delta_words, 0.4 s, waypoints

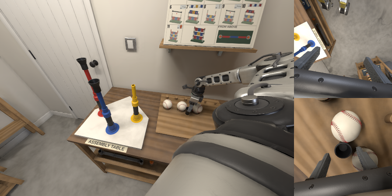R 309 498 494, -3 100 2, 49 0 87, 65. L -302 12 -22, 0 100 0, -73 0 -68, 110. Base. Head -43 40. Camera 582, 0 64 77, 100 0 0

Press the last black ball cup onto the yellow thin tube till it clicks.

R left 2 down 32 away 2 tipaway 0 L right 0 B500500500 E500500
